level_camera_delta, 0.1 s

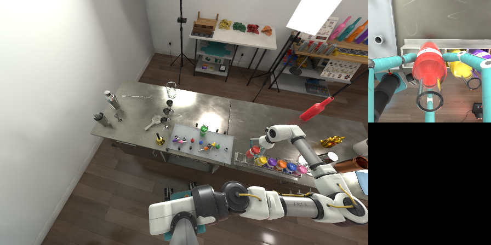R 493 967 325, 0 100 0, 71 0 -71, 50, tips 0 -31 199, 27 16 199, -27 17 199. Base. Camera 1149, -1 87 50, 100 1 0

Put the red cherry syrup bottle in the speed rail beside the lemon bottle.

R506500467499500500485t500513497i484491496m517490495 B500500500
